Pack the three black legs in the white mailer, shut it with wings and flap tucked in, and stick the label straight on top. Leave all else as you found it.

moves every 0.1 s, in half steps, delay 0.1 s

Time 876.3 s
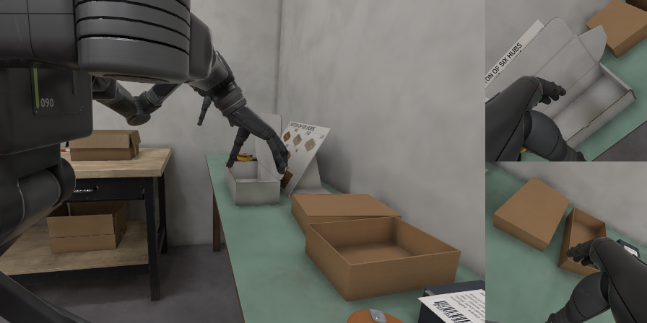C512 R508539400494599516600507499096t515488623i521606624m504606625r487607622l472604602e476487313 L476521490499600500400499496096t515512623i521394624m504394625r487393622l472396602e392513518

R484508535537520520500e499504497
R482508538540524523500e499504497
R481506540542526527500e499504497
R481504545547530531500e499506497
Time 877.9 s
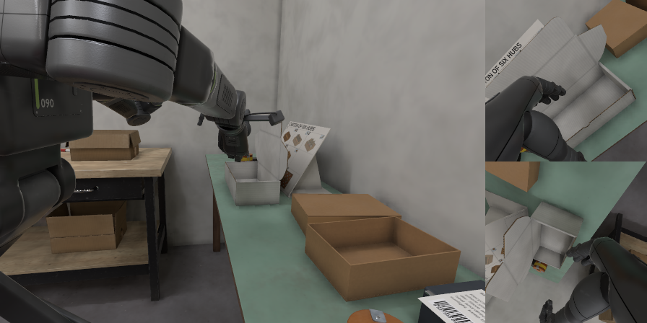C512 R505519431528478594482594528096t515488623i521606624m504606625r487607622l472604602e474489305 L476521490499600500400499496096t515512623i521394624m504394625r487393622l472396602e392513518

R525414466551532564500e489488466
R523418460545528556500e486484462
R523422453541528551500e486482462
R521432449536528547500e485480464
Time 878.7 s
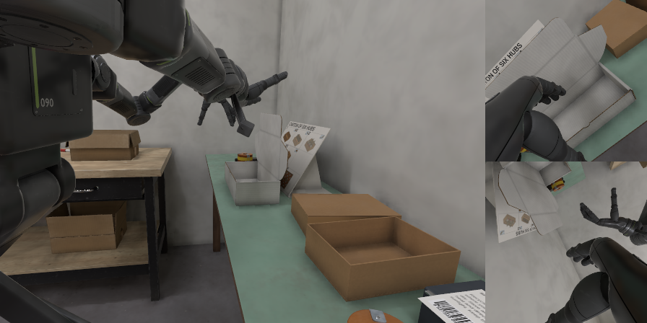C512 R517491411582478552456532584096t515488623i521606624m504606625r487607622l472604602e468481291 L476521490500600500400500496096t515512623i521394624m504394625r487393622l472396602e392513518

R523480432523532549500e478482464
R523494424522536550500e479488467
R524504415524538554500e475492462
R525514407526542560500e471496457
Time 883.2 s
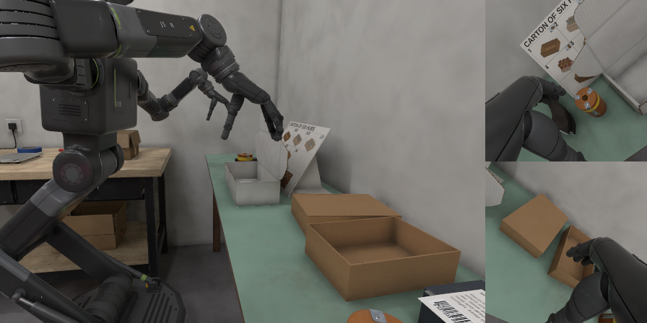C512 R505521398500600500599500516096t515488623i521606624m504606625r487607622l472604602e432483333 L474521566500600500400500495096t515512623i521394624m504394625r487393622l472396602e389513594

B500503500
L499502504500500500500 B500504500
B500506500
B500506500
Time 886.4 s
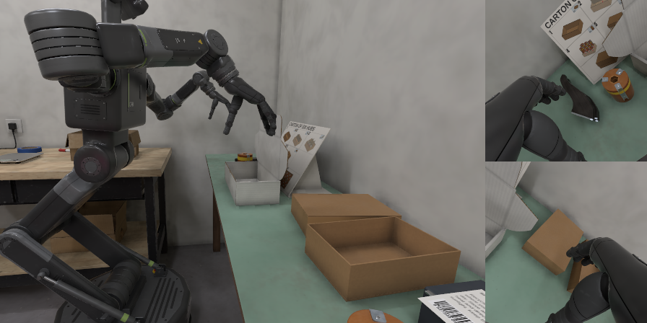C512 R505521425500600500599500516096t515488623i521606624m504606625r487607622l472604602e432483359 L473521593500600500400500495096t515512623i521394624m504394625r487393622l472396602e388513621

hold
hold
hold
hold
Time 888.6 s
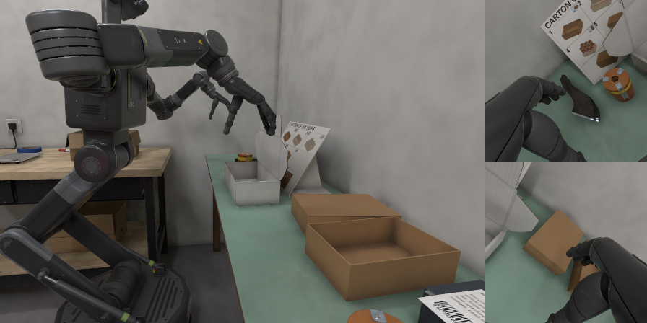C512 R505521425500600500599500516096t515489623i521605625m504605625r488605622l472603603e432483360 L476524594500600501400500505096t515511623i521396625m504395625r487395622l472397603e389514621

Rt500512500i500487500m500488500r500488500 L575572520505560496500t500481503i500510502m500506500r500507500l500505503
Rt500512500i500489500m500488500r500488500l501496502 L575572520505560496500t500496500i500503500r500502500l500499500e555524486
Rt500505501i500498500m500498500r500494500l501494503 L574570522505560496500t500497500i500503500r500504500l500499500e571538475
Rt501520500i500490501m500494500r500494500l501492503 L575570520504560493500t500503499i500498499m500501500l500502501
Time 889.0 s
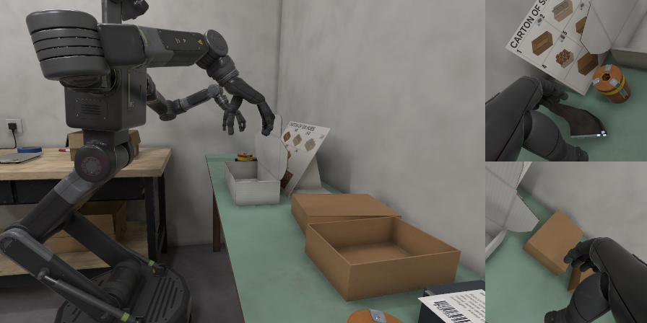C512 R505521425500600500599500516071t515504624i521589625m504590625r488590622l472596607e432483360 L491539599502600503411501545079t515498626i521405626m504402625r488402622l472401605e400518618

Rt500503500i500497500r500497500l500495502 L575572520504560493500t500483500i500508501m500506500
Rt500510500i500495500m500496500l500497501 L572572518506560494500t500501500i500501500m500502500l500501500
Rt499494499i500501499m500498500 L572568518506560494500t500494500i500504500m500503500l500502501
L564560515505554496500t500510499i500496499m500499500
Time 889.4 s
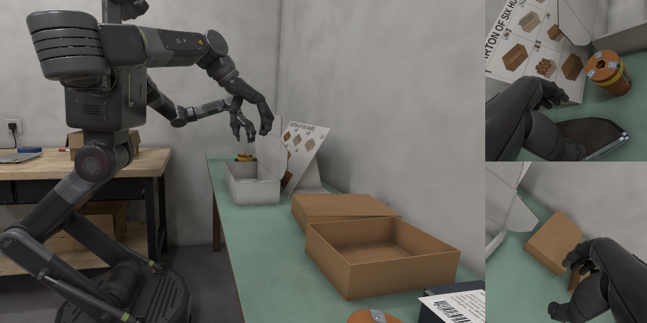C512 R505521425500600500599500516057t515513625i521584626m504586625r488586622l473589609e432483360 L506554603507600504437501578071t515494626i521408626m504406625r488404622l472403606e419523609

L557554515505546496500
L543544514505538496500
Rt500499500 L523524508504522498500
hold
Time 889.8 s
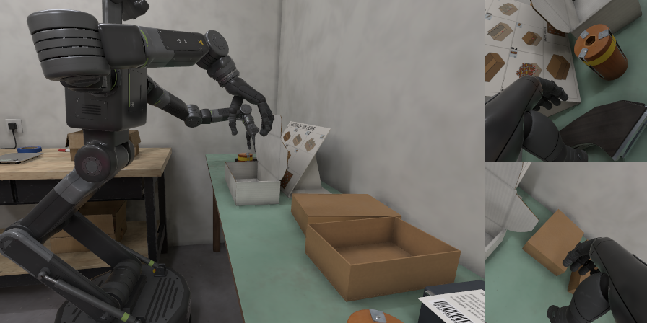C512 R505521425500600500599500516062t515508624i521585625m504586625r488586622l473588609e432483360 L517565606510599503464501593080t515500625i521406626m504405625r488404622l472404607e437518600

hold
L497498501
hold
hold
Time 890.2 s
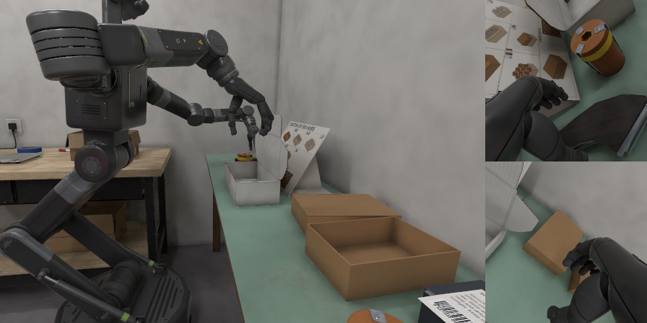C512 R505521425500600500599500516062t515508624i521585625m504586625r488586622l473588609e431483360 L517565606510599504464500593080t515501625i521405626m504405625r488404622l472404607e437518600

hold
L498496499
hold
hold
L497496501
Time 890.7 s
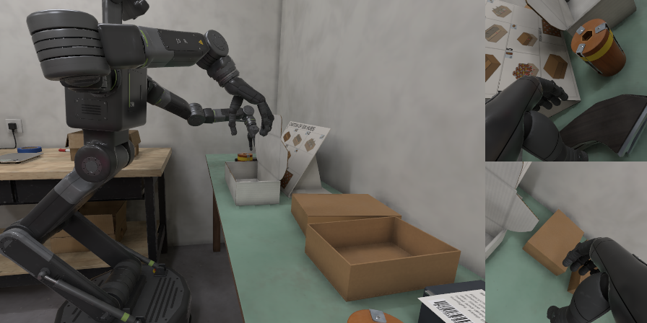C512 R505521425500600500599500516062t515508624i521585625m504586625r488586622l473588609e431483360 L518565606510599504464500593080t515501625i521405626m504405625r488404622l472404607e437518600

hold
L498498499
L498520499
L499548502500502500500
L496566502
L497562501
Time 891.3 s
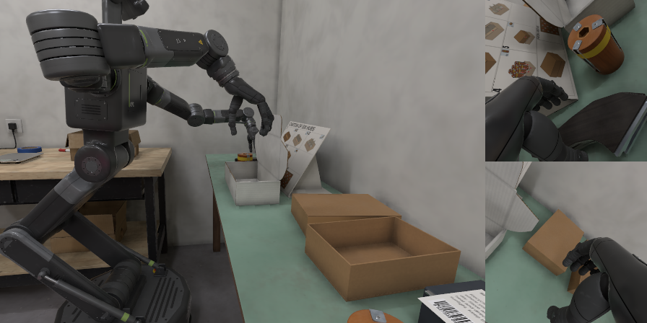C512 R505521425500600500599500516062t515508624i521585625m504586625r488586622l473588609e432483360 L517571606510599504465500594080t515501625i521405626m504405625r488404622l472404607e438519598

L497556501
L498552499
L498544499
L501532498
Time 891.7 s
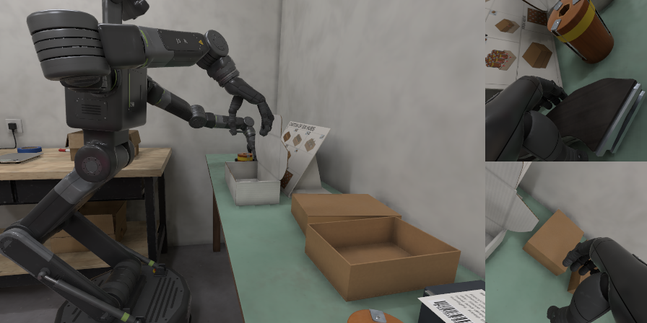C512 R505521425500600500599500516062t515508624i521585625m504586625r488586622l473588609e431483360 L517583606510599504465500594080t515501625i521405625m504405625r488404622l472404607e441520594

L500520500
hold
hold
hold
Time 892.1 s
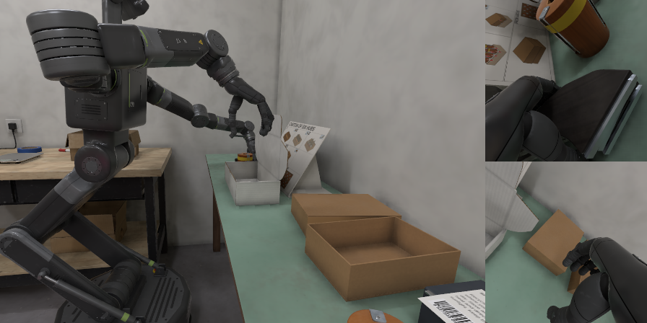C512 R505521425500600500599500516062t515508624i521585625m504586625r488586622l473588609e431483360 L517586606510599503465500594081t515501625i521405625m504405625r488404622l472404607e443519593

Lt500497500i500504500m500504500r500504500l501503501
Lt500496500i500505500m500505500r500505500l501504502
Lm500505500r500505500
Lt500495500i500506500m500505500r500505500l500505501
Lt500495500i500506500m500505500r500505500l500505501
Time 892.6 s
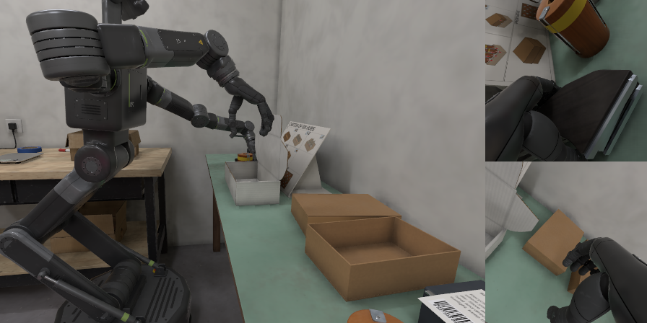C512 R505521425500600500599500516062t515508624i521585625m504586625r488586622l473588609e432483360 L518586606510599503465500594074t515498624i521408625m504410625r488409622l473409609e443519593

Li500506500m500505500r500505500l499504500
Lt500495500i500507500m500505500r500505500l499500499
Lt500495500m500505500r500505500l499498499
Lt500495500i500507500m500505500r500505500l499497498
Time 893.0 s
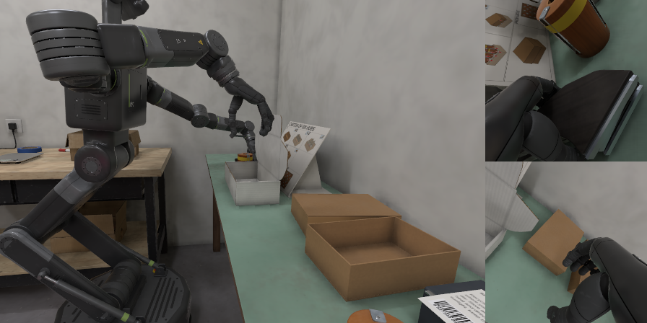C512 R505521425500600500599500516062t515508624i521585625m504586625r488586622l473588609e432483360 L518586606510599504465500594065t515494624i521412625m504416625r488416622l473417611e443519593

Lt500495500i500506501m500505500r500505500l499497498
Lt500495500i500506501m500505500r500505500l499495498
Lt500495500i500506500m500505500r500505500l499492498
Lt500495500i500504500m500505500r500505500
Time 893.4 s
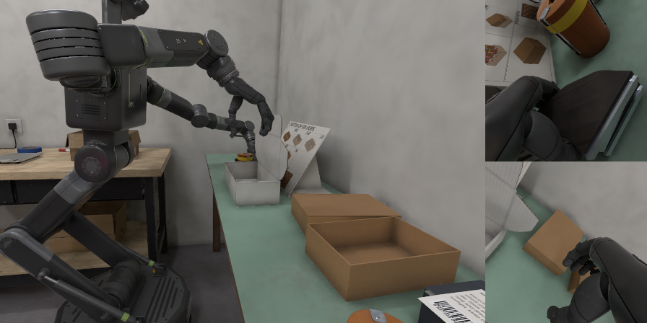C512 R505521425500600500599500516062t515508624i521585625m504586625r488586622l473588609e432483360 L518586606511599503465501594055t515489624i521415626m504422625r488422622l473417611e443519593

Lt500495500i500504500m500501500r500505500
Li500505500r500505500
Lt500496500r499500500
Lt500496500r500499500
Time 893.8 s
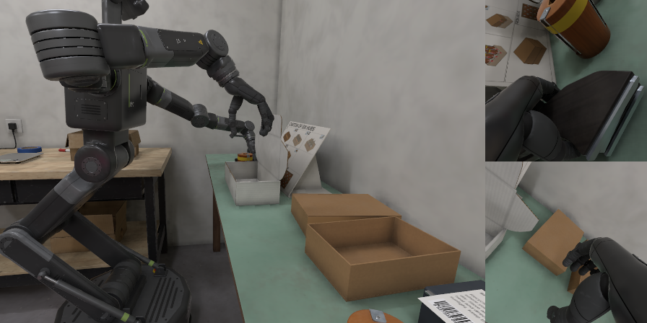C512 R505521425500600500599500516062t515508624i521585625m504586625r488586622l473588609e432483360 L518586606511599503465501594048t515484624i521419625m504423626r487425622l472409609e444519593

Lt500501500i500505500
Lt500501500
Li500505500
hold
Li500505500
hold
Li501505500
Li501505500
Li500505500
Li500506500
hold
Lt501498500i500502500
Lt502481497i500510498m500506499r500503499l500501500
Lt503466491i500518496m500510498r500505499
Lt504459485i500524493m500512496r500506499l500502501
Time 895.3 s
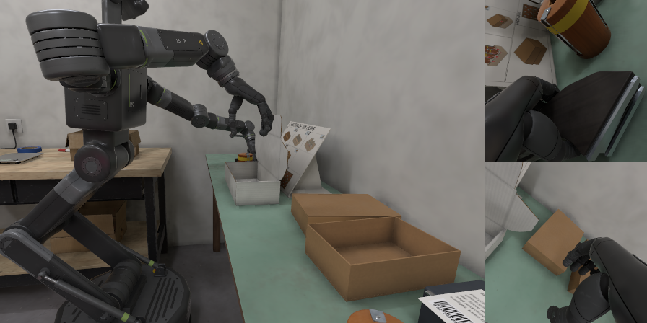C512 R505521425500600500599500516062t515508624i521585625m504586625r488586622l473588609e432483360 L518586606511599503465501594044t515482624i521424626m504424625r488425621l472410609e444519593

L495498504t504460486m500512496l500503501
L495482504t504460486i499526494m500514496
L495456504i499526493r501506499l500501500
L499420502501500498500t503460485
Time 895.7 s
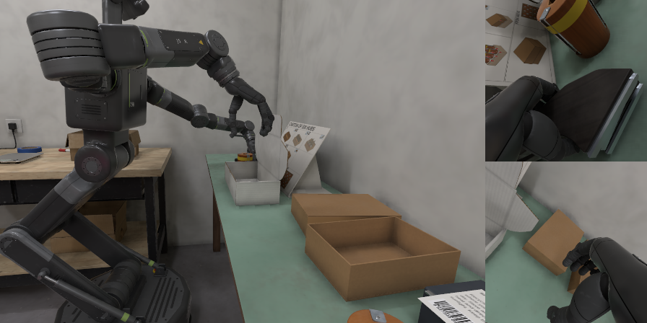C512 R505521425500600500599500516062t515508624i521585625m504586625r488586622l473588609e432483360 L517585607510599504465500594041t516481624i521424625m504425625r487427621l472413610e441520595

L497408498i500525493l501500500
L498436496
L498474496
hold
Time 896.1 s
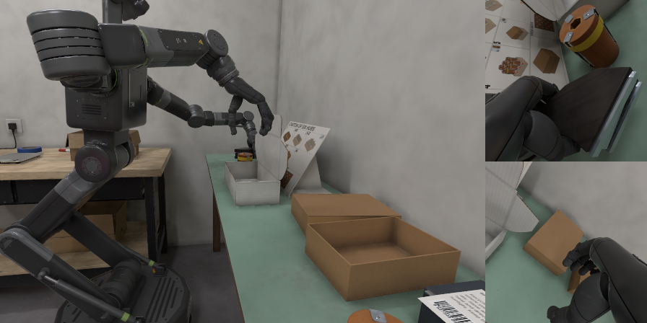C512 R505520425500600500599500516062t515508624i521585625m504586625r488586622l473588609e431483360 L517572606511599504465500594041t516481624i521424625m504425625r488427621l473413610e437520599

hold
L482476495500488500500
L463456488500476500500
L445444481501468498500e400526554
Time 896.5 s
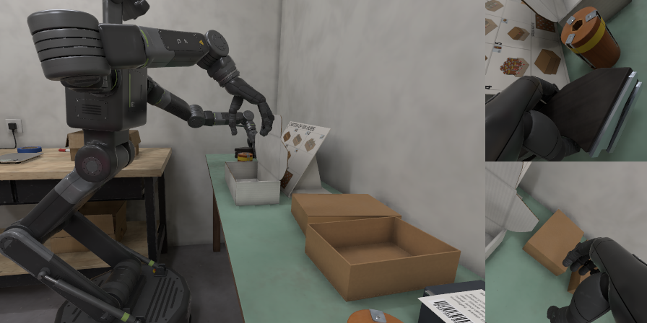C512 R505521425500600500599500516062t515508624i521585625m504586625r488586622l473588609e431483360 L516570606510599505460500592041t516481624i521424625m504425625r488427621l473413610e430523602

L441440476499464497500t501460485m501513496r500505499l499500500
L441440473498462499500
L444442468500462500500
L451450458499462502500
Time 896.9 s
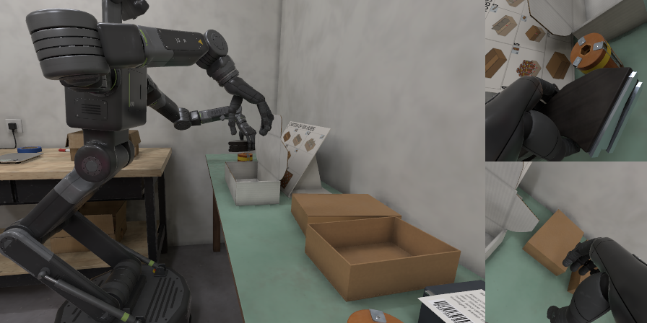C512 R505521425500600500599500516062t515508624i521585625m504586625r488586622l473588609e431483360 L504559601509599507439500579041t516481624i521424625m504425625r488427621l472414610e411524612

L454458446498462499500
L458468432498462499500
L464478419500462500500
L471486409499462502500
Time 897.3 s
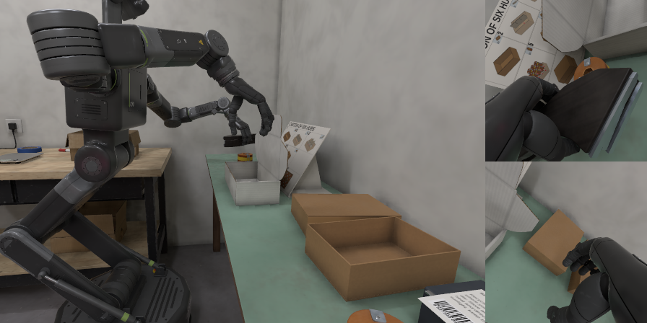C512 R505521425500600500599500516062t515508624i521585625m504586625r488586622l473588609e432483360 L495552590507599509420500560041t516481624i521424625m504425625r488427621l472413610e400523615

L474492404497462501500
L475494403497462501500
L477496404500462500500t500459484
L482496403500462500500
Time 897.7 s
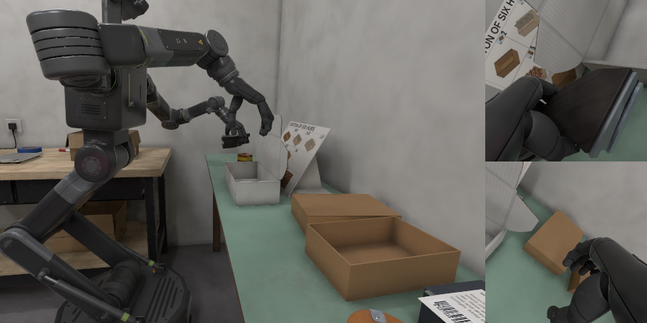C512 R505521425500600500599500516062t515508624i521585625m504586625r488586622l473588609e432483360 L490551571504599510407500537041t516481624i521424625m504425625r488427621l472413610e403529611

L491496404500462500500
L503496400499464502500
L517498397500468500500
L528500394500470500500
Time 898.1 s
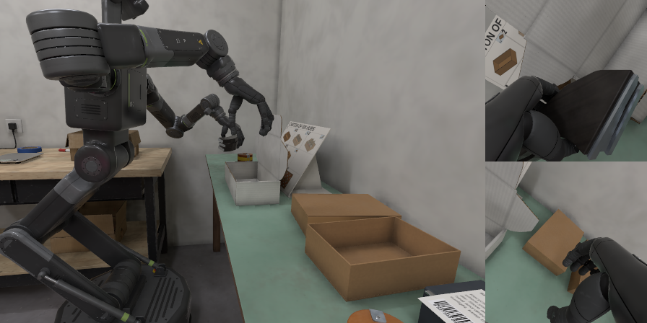C512 R505521425500600500599500516062t515508624i521585625m504586625r488586622l473588609e432483360 L489552552501599511401500512041t514481624i521424625m504425625r487427622l472413610e417540597

L534500393500470500500
L537498393500470500500
L537500395500470500500
L540500395500470500500
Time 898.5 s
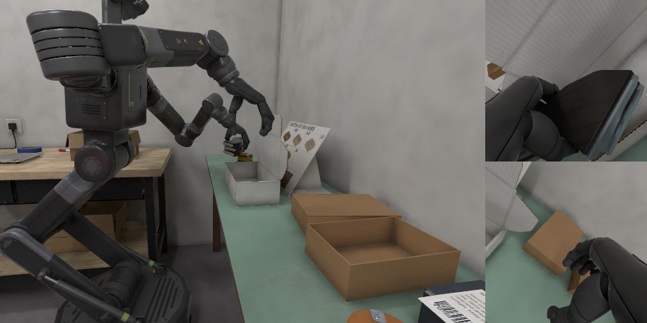C512 R505521425500600500599500516062t515508624i521585625m504586625r488586622l473588609e432483360 L496552530499599511400500491041t514481624i521424625m504425625r487427622l472413610e434544574

L538502394500470500500e565488389
L537500395500470500500e564474398
L537500395500470500500e554470395
L531498420501476498500e536476411
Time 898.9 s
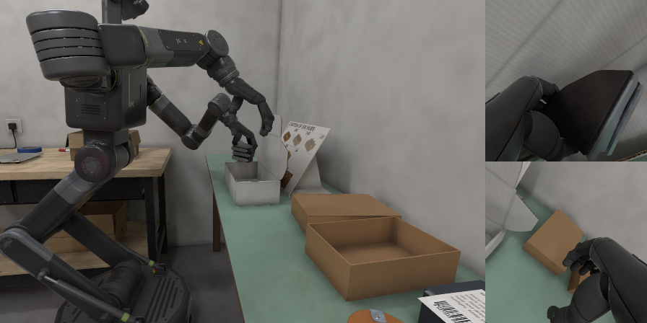C512 R505521425500600500599500516062t515508624i521585625m504586625r488586622l473588609e432483360 L505554508496599511405499469041t514481624i521424625m504425625r487427622l472413610e447541552

L515496459e514488452
L503496492498496499500e503496488
hold
hold
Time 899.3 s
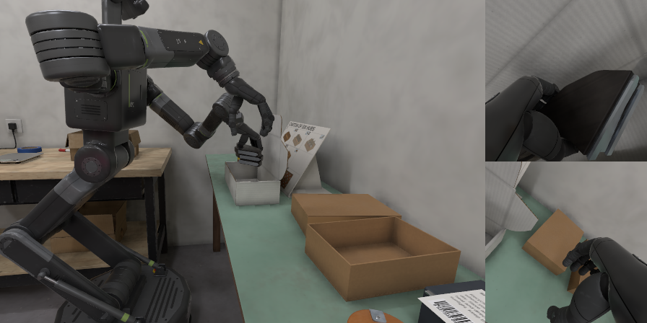C512 R505521425500600500599500516062t515508624i521585625m504586625r488586622l473588609e432483360 L508554500495599511408500461041t514481624i521424625m504425625r487427622l472413610e449539546

hold
hold
R529504533 L504530501500494500500
R560508565500498500500 L513566502500488500500
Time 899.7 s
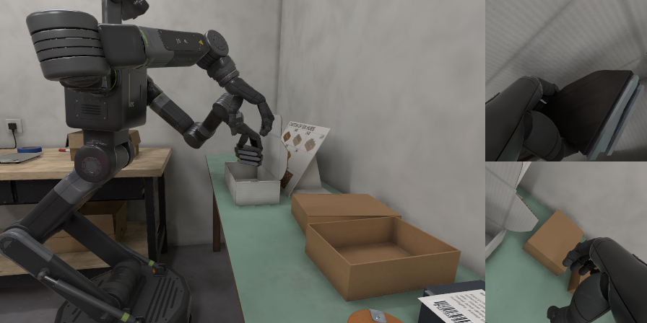C512 R505521425500600500599500516062t515508624i521585625m504586625r488586622l473588609e434483361 L508554500495599510408500461041t514481624i521424625m504425625r487427622l472413610e448540546

R579514587 L512588503
R580512586500498500500 L505584503
R577512583 L497580501
R572514580499498497500e572502576 L496576499e479520503
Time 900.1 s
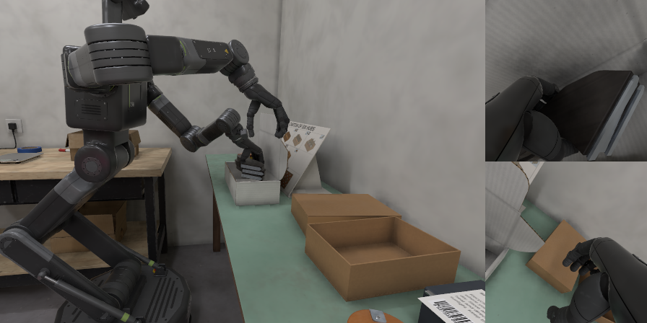C512 R521524441499600500598501517062t515508624i521585625m504586625r488586622l473588609e453485376 L510572500494599510410499457041t514481624i521424625m504425625r487427622l472413610e443545545

R559528567 L497558501e486512503
R542544549 L498538503t503459485e492508502
R521566526 L499522502e493506500
R503578509 L497520501e494504498
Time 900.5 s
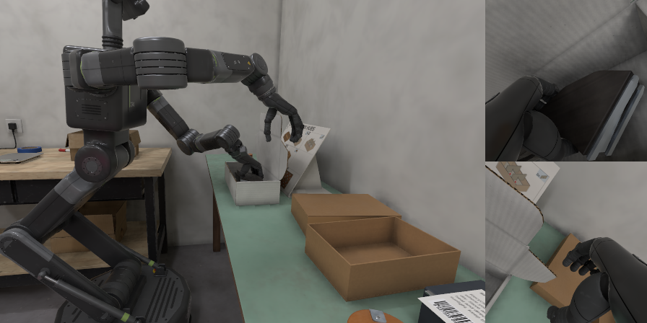C512 R533531454500600500598500518062t515508624i521585625m504586625r488586622l473588609e461488386 L510584501495599510410500457041t514481624i521424625m504425625r487427622l472413610e440548546

R487570498 L498510499e498502499
R473550497501496498500
R465526492500486500500
R458506487500476500500
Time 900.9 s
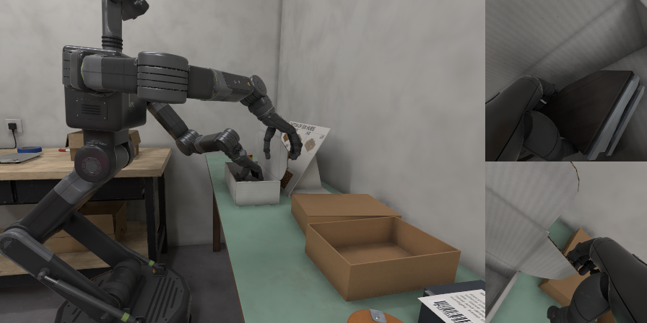C512 R530544453500600500598500520062t515508624i521585625m504586625r488586622l473588609e459493383 L510586500495599510410500456041t514481624i521425625m504425625r487427622l472413610e440548546

R455498492500468500500
R453498498500466500500
R454498508500464500500
R457496518502464501500i501497501
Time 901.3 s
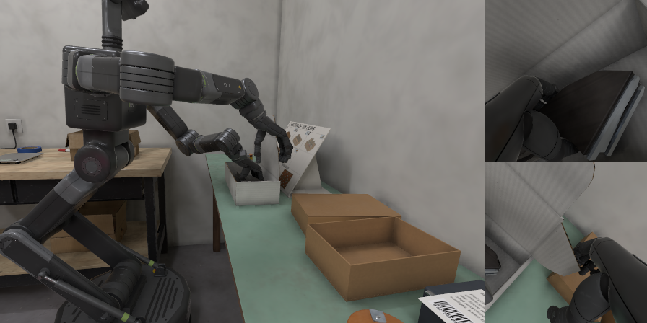C512 R521545451500600500591500540064t515508624i520588625m504586625r488586622l473588609e453493377 L510586500495599510410500456041t514481624i521425625m504425625r487427622l472413610e440548546

R464496526502464501500
R471496534500464500500
R479496539500464500500i502498500e509494508
R485496541500466500500
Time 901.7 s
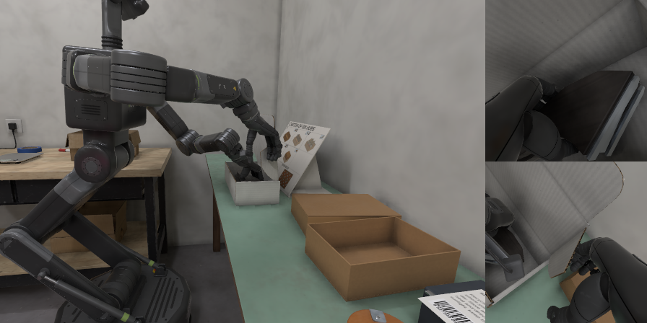C512 R515545456500600500579500562062t515508624i520585626m504586625r488586622l473588609e453493376 L510586500495599510410500457041t514481624i521425625m504425625r487427622l472413610e440548546

R491496528500478500500
R495492511500492500500
R499458490500510500500i501501500
R504422479500524500500
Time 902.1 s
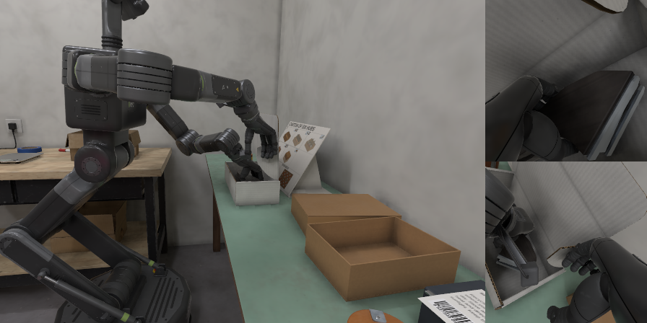C512 R513544460500600500571500571061t515508624i522583626m504585625r488586622l473588609e454492377 L510586500495599510410500457041t514481624i521425625m504425625r487427622l472413610e440548546

R515410477498532499500i500502500
R527422484497534501500
R538438496500534500500
R547450504500536500500i499501500e527470532
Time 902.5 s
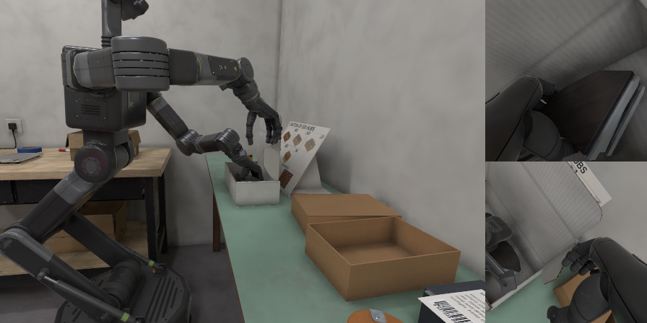C512 R517528456500600500584500554062t515508624i522585626m504585625r488586622l473588609e455485378 L510586500495599510410500457041t514481624i521425625m504425625r487427622l472413610e440548546

R552458508500536500500e532472540
R556460510498536499500e534472546
R557464511498536499500
R552466512498534499500
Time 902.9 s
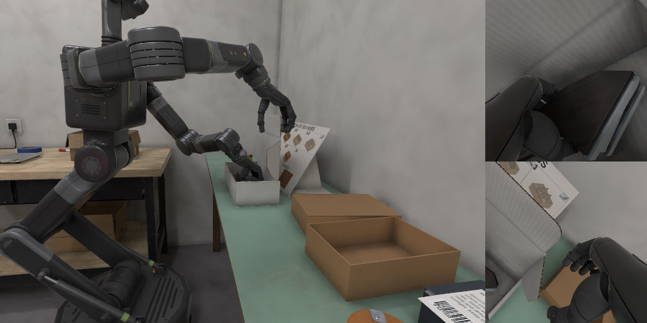C512 R528520458500600500595500531063t515508624i521586626m504585625r488586622l473588609e461480387 L510586500495599510410500457041t514481624i521425625m504425625r487427622l472413610e440548546

R532476509500522500500
R511488505
Lt504459484i500523494
hold
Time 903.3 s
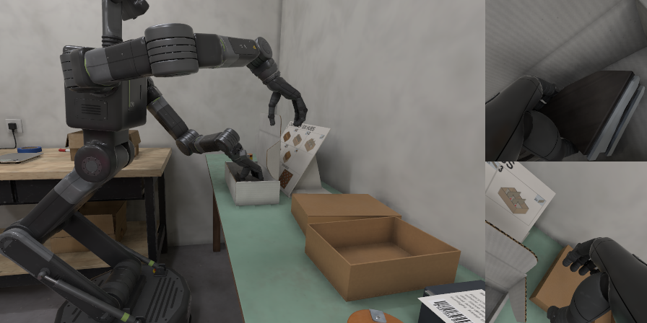C512 R534516459500600500598500519063t515508624i521586626m504585625r488586622l473588609e464478391 L510586500495599510410500457041t514481624i521425625m504425625r487427622l472413610e440548546

hold
R499498502
R497498508t500504501i500499500m500497500r500497500l500499500 L496506502t503468490i500518496m500510497r500505499
R497494538t500506501i500496500m500495500r500495500l500497500 L496504502t501489498i500506499m500503499r500502500
R494490572t500506500m500495500r500495500 L497502501t500501500i500499500m500499500r500499500
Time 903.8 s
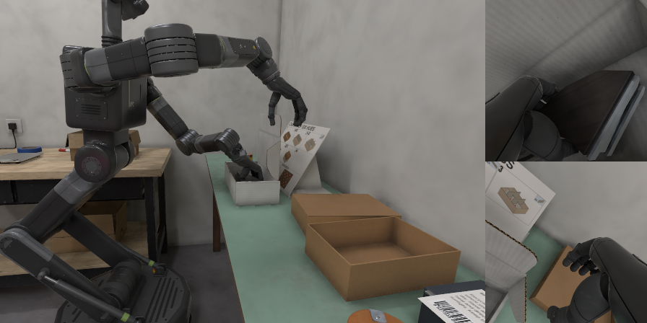C512 R534516460500600500598500519060t515510624i521585626m504584625r488585622l473587610e465478392 L510586500496599510410500457042t514482624i521425625m504425625r487427621l472413610e440548546

R491490594498500499500i500496500m500495500r500495500l500497500 L497500501t500501500i500498500m500499500r500498500l500498500
R487492597t500503500i500496500m500495500r500495500l500497500e527484565 Lt500501500i500498500m500498500r500498500l500497499
R481494595t500504500i500495500m500495500r500495500l500497500 L496498502t500501500i500497500m500497500r500497500l500497499
R481496592i500495500m500495500r500495500l500497500 L496490502t500505500i500494500m500494500r500494500l500495498
